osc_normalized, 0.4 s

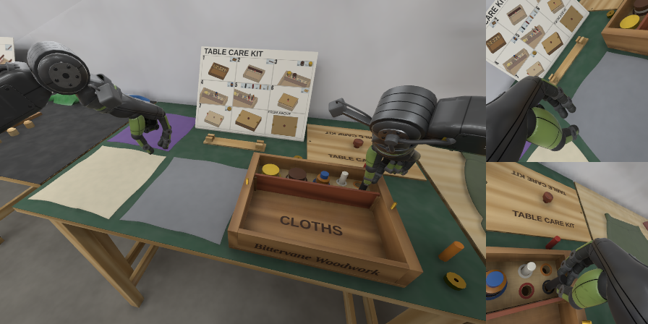R 514 -187 85, 0 -1 -100, 81 -58 0, 5, tips 15 36 124, 24 59 125, 6 52 125, -10 43 56, -22 42 51. L 464 318 129, 0 0 -100, -90 43 0, 18, tips 14 -31 124, 24 -64 126, 6 -63 125, -10 -40 66, -21 -40 59. Base. Camera 105 20 414, 76 17 -63, 22 -97 0

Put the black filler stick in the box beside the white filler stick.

[-0.007, -0.008, -0.017, 0.000, 0.000, 0.000, 1.00, 0.000, 0.000, 0.000, 0.000, 0.000, 0.000, 0.000, 0.000, 0.000, 0.000, 0.000, 0.000, 0.000, 0.000, 0.000, 0.000, 0.000, 0.000, 0.000, 0.000, 0.000, 0.64, 0.000, 0.000, 0.000, 0.000, 0.000, 0.000, 0.000, 0.000, 0.000, 0.000, 0.000, 0.000, 0.000, 0.000, 0.000, 0.000, 0.000, 0.000]
